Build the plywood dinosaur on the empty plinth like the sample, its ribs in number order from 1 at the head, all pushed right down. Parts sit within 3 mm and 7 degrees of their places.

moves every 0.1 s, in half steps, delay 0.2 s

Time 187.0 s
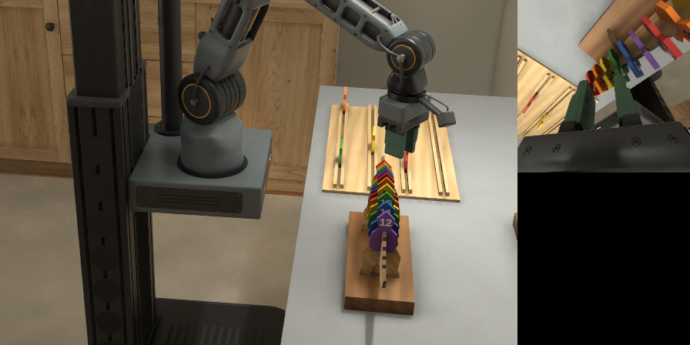C527 R572675613499600500431499428026e505599656

R524534601500538500500
R524532601500538500500
R526532600502538499500
R524534601503540500500
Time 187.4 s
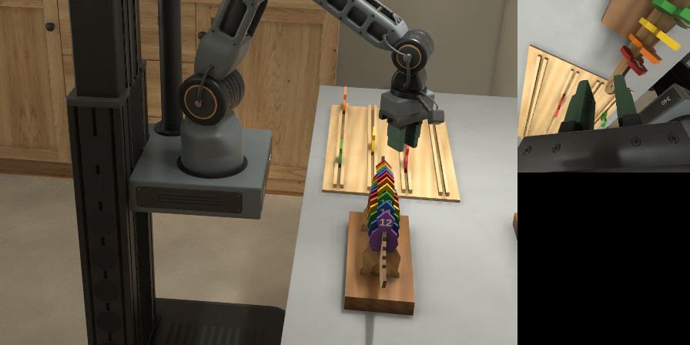C527 R577682635499600500414499448026e506598662

R524534601503540500500
R523534599500538500500
R525532598500538500500
R525532598502538499500
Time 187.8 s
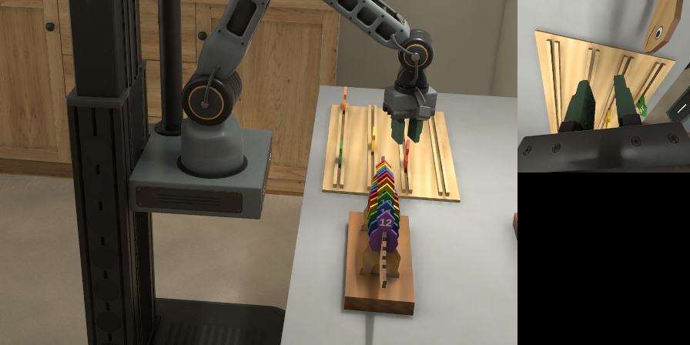C527 R582689657499600501403499475026e510599668

R524532594502536499500
R519524573500528500500
R514516547500518500500
R507508522502510499500
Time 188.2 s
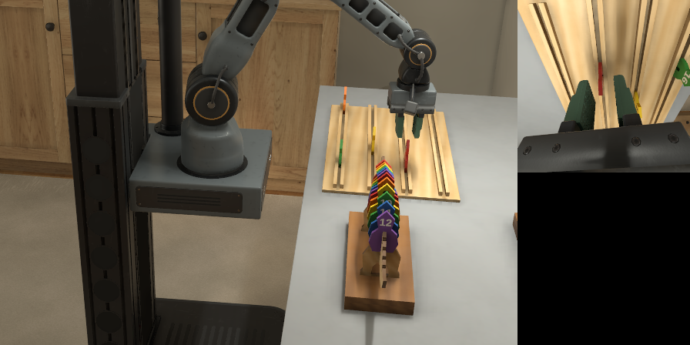C527 R588696680499600501400499505026e517602675

hold
hold
hold
hold
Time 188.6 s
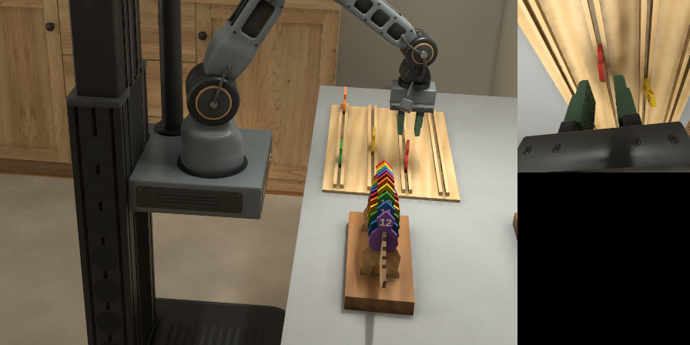C527 R589697684499600501401499512026e518603676

hold
R500502497
hold
hold
hold
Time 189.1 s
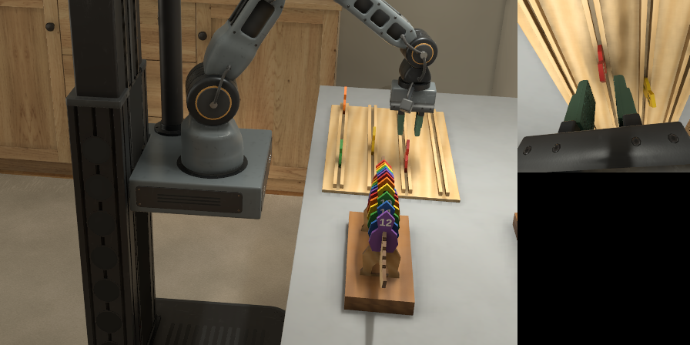C527 R589697684500600501401499512026e518603676

R500512500500500500489
R502522499
R502532499
R502536499
